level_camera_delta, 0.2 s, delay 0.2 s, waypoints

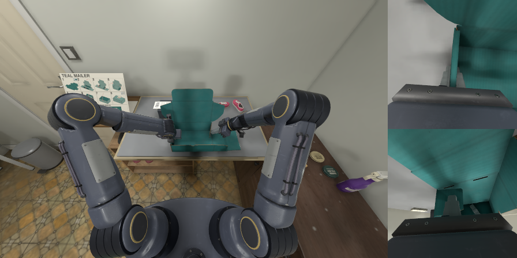R 119 628 495, -64 73 22, -32 0 -95, 0. L -126 654 470, -1 91 42, 100 1 1, 9. Base. Head 0 50. Camera 1586, 0 77 64, 100 0 0

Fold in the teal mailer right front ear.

R562481485500463504501 L500502501501500501491 B500500500
